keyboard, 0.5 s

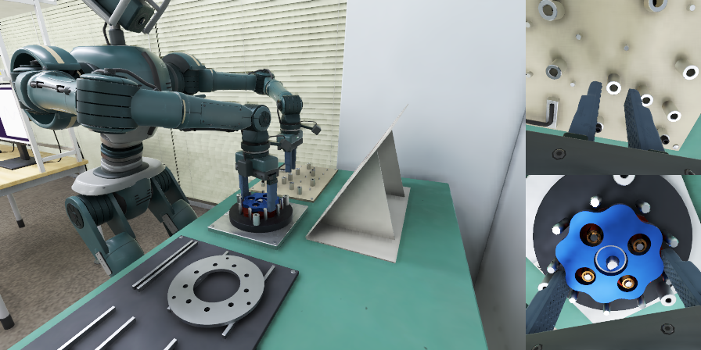R -24 310 648, -1 100 0, 67 0 -74, 92. L 84 315 910, 0 100 0, -46 0 -89, 25. Base. Camera 363, -1 35 94, 100 3 0

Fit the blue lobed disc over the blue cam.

R> a1 f5 x10
